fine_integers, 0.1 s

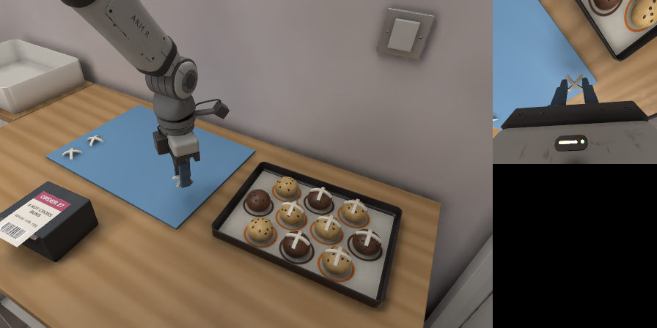R 586 9 87, -1 0 -100, -55 -83 0, 28. Base. Camera 182 -363 558, 68 37 -63, 50 -86 4
58636,871,8713,30063,-9080,-93,2796,0,0,0

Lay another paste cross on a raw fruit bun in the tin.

59079,-4990,8693,29796,-9826,-103,2594,-5,0,0
